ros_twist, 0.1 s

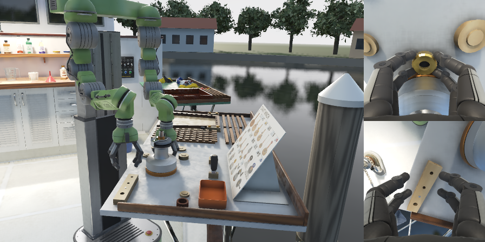R 462 -271 85, 0 0 -100, 49 87 0, 53, tips 18 -34 147, 18 34 147, -18 34 146, -18 -34 147. L 427 -18 16, 0 0 -100, 87 49 -1, 30, tips 18 23 147, 18 -23 147, -18 -24 147, -18 24 147. Base. Camera 1275 -889 549, -63 73 -28, 75 66 2

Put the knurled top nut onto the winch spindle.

right_twist: {linear: {x: 0.000, y: 0.000, z: 0.000}, angular: {x: 0.00, y: 0.00, z: 0.00}}
right_gripper: {position: 0.053}
right_thumb: {thumb_x: 0.000, thumb_y: 0.000, thumb_z: 0.000}
right_index: {index_x: 0.000, index_y: 0.000, index_z: 0.000}
right_middle: {middle_x: 0.000, middle_y: 0.000, middle_z: 0.000}
right_ring: {ring_x: 0.000, ring_y: 0.000, ring_z: 0.000}
left_twist: {linear: {x: 0.001, y: -0.002, z: 0.010}, angular: {x: 0.00, y: 0.00, z: 0.00}}
left_gripper: {position: 0.013}
left_thumb: {thumb_x: 0.000, thumb_y: -0.025, thumb_z: -0.010}
left_index: {index_x: 0.000, index_y: 0.029, index_z: -0.011}
left_middle: {middle_x: 0.000, middle_y: 0.033, middle_z: -0.015}
left_ring: {ring_x: 0.000, ring_y: -0.036, ring_z: -0.016}
cmd_vel: {linear: {x: 0.000, y: 0.000}, angular: {z: 0.00}}
